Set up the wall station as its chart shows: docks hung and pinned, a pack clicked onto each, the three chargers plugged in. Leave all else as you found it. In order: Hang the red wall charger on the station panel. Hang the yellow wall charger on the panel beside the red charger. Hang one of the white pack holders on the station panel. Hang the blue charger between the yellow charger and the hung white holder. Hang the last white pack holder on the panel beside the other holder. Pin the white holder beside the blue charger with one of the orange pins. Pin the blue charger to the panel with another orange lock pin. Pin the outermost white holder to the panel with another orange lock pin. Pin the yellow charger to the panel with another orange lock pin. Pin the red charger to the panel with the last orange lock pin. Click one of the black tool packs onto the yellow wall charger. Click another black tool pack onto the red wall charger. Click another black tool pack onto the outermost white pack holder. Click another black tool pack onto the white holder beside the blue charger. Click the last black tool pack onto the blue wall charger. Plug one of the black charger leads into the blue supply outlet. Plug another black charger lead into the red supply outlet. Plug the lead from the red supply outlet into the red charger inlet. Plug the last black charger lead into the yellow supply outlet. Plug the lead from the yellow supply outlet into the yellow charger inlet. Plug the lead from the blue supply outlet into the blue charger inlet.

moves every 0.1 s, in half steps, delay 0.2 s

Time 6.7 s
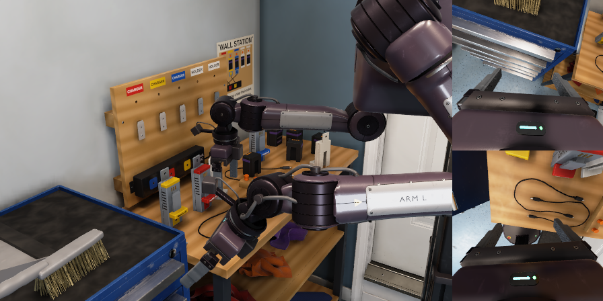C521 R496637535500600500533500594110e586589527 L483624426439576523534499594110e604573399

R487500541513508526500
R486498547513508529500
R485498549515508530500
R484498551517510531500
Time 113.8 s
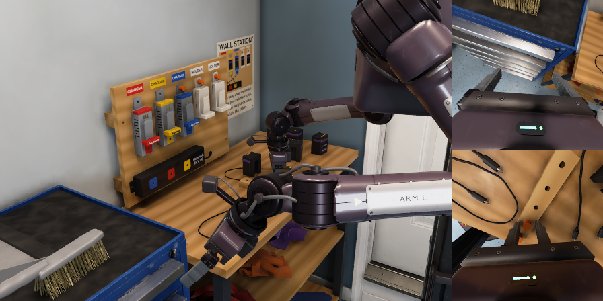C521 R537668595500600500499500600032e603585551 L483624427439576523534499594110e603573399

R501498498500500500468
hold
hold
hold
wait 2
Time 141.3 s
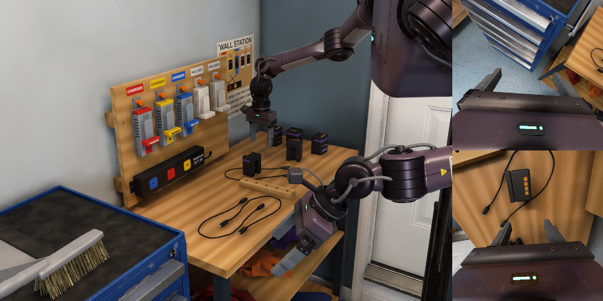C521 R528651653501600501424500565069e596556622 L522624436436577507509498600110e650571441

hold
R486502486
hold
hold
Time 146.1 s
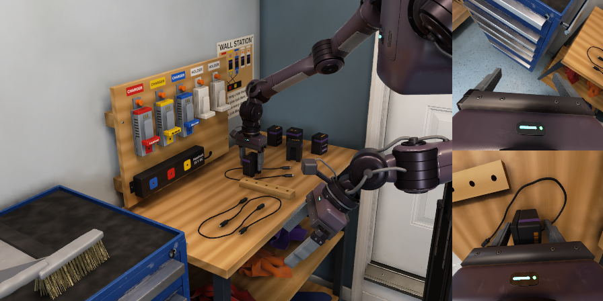C521 R517669636500600501424500565069e582564612 L526623438436576506508499600110e654570445

R506500500500502500460
R504500501500502500490
R504500501500500500490
R506500500500500500490
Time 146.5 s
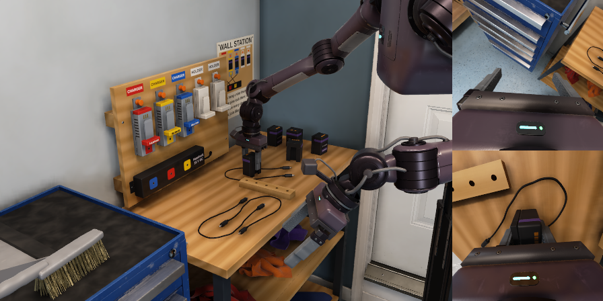C521 R518669636500600501424500565046e582564612 L526623438436576506508499600110e654570445

hold
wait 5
R503498500
hold
hold
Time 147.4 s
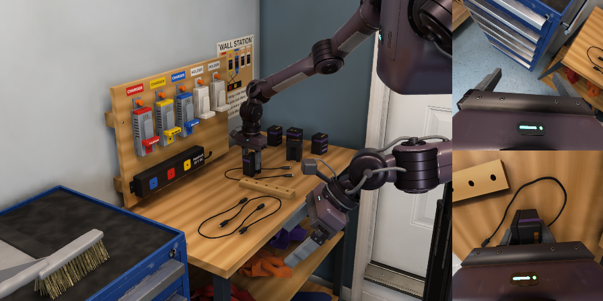C521 R518669636500600501424500565046e582564612 L526623438436576506508499600110e654570445

hold
R504480499
R504464501
R507464504499510501500
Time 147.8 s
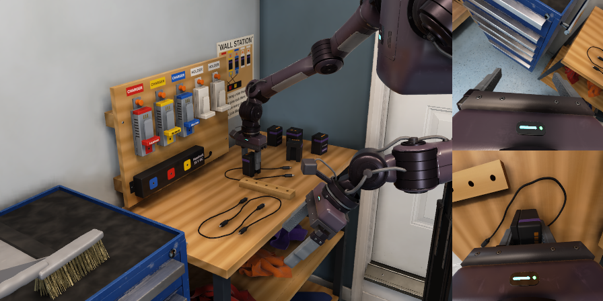C521 R517669636501600501424500565046e582564612 L526623438436576506508499600110e654570445

R510472507499520501500
R511484509500528500500
R511496511500534500500
R511502511500538500500
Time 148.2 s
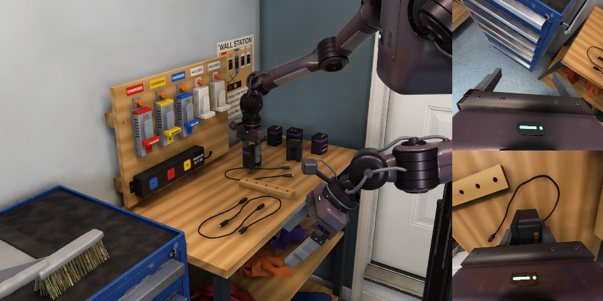C521 R518662637500600501431500572046e586563616 L526622438436576506508499600110e654570445

R511502511500538500500
R511502511499536501500
R513502513499536501500
R513500513500536500500
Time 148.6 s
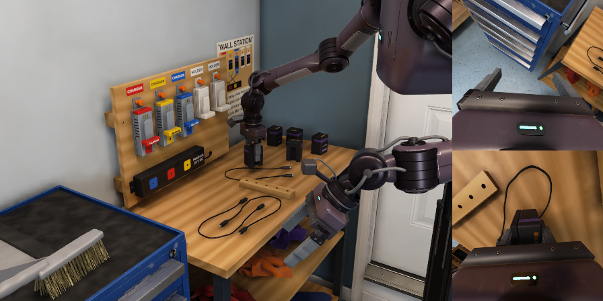C521 R519662640500600501454500589046e587563616 L526623438436576506508499600110e654570445

R513500510500536500500
R513502510500538500500
R511502511500538500500
R511502511500536500500
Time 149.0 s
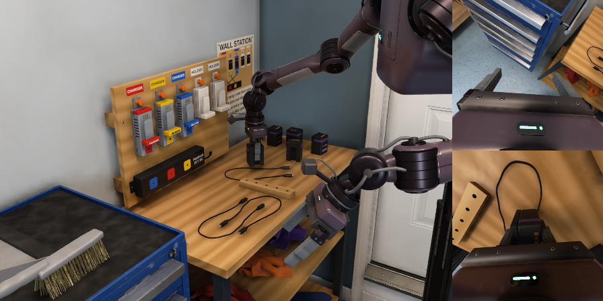C521 R521662642500600500480500598046e589564615 L526623438436576506508499600110e654570445

R511502511500536500500
R511502511499536501500
R513500513499536501500
R513500513500536500500
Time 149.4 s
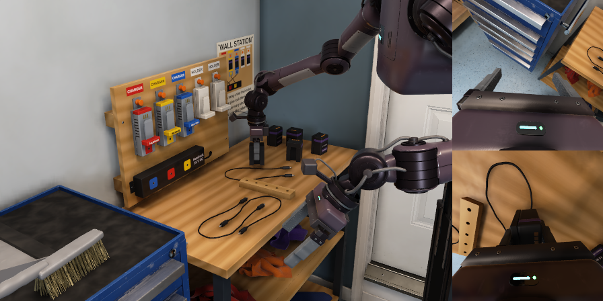C521 R523662645501600500509500600046e589565615 L526623438436576506508499600110e654570445

R511502511500536500500
R511502511500536500500
R510502513500538500500
R511500514500538500500
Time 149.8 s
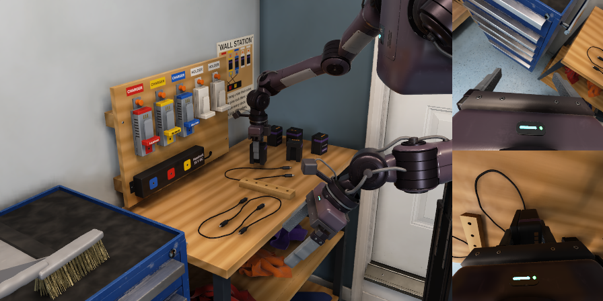C521 R525663647500600500536500593046e590565615 L526623438436576506508499600110e654570445

R511500511500536500500
R511502511501536501500
R511502511500536500500
R511502511499536501500
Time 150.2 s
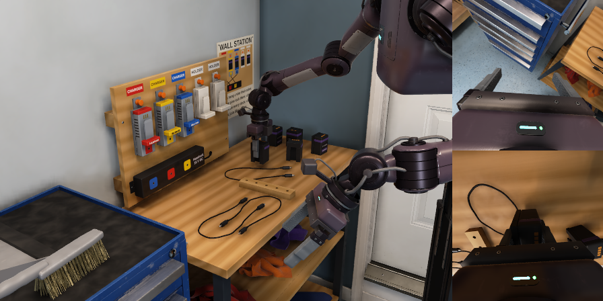C521 R526663650500600500561500579046e590566614 L526623438436576506508499600110e654570445

R510502513499536501500
R513502513500536500500
R510500513500536500500
R511502511500538500500
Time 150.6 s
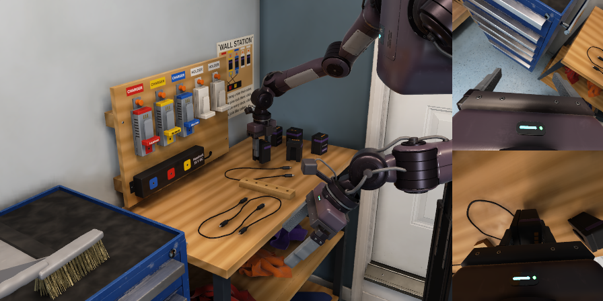C521 R528663653500600500581500559046e591567614 L526623438436576506508499600110e654570445

R510502513500538500500
R510502513500536500500
R510502513500534500500
R511502511500534500500
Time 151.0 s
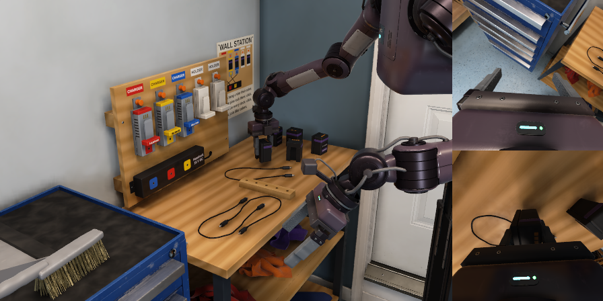C521 R530663655500600500594500533046e592567613 L526623438436576506508499600110e654570445

R510502510500530500500
R508500509500524500500
R507500507500518500500
R506502506500512500500
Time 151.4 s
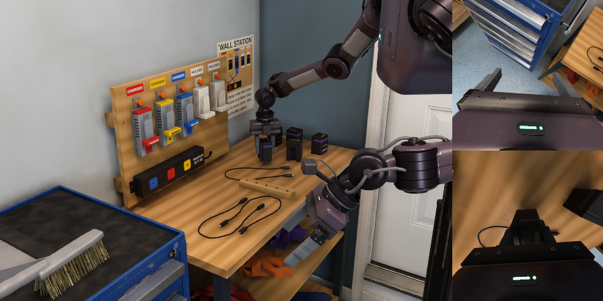C521 R531663657500600500600500510046e592568613 L526623438436576506508499600110e654570445

R506502503500508500500
hold
hold
R501500501
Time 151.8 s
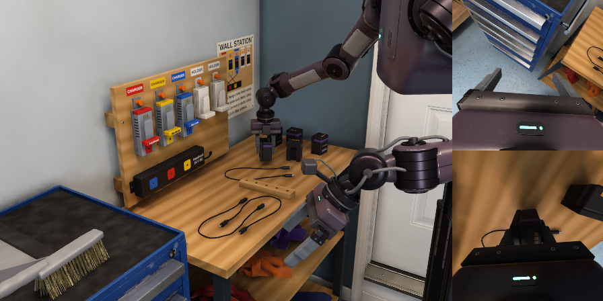C521 R532664658500600500600500501046e592568613 L526623438436576506508499600110e654570445

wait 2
R503508503
R503516503
R501522501
R501524501
R503520500
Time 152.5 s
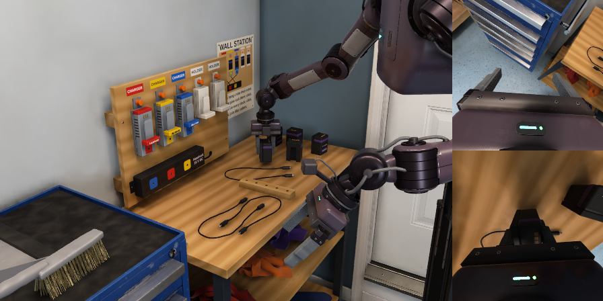C521 R532665658500600500600500501046e591568613 L526623438436576506508499600110e654570445

R503512500
R504506501
hold
hold
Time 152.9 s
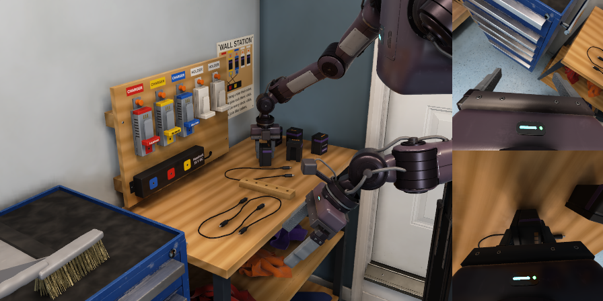C521 R532669658500600500600500501046e588567612 L526623438436576506508499600110e654570445

hold
hold
hold
R501502501
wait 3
